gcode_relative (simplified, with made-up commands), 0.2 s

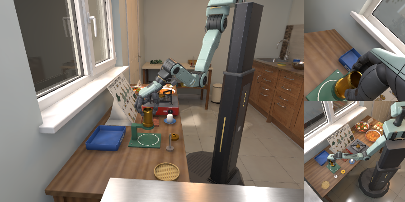R 83 650 178, 1 1 -100, 59 81 1, 41, tips 20 26 149, 31 86 150, 8 86 150, -13 52 67. Base. Camera -546 1249 561, 66 -66 -35, -71 -71 -1

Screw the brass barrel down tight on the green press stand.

G91 G1 X-0.4 Y0.4 Z-0.1 A0.1 B-0.1 C-17.1 S26.1
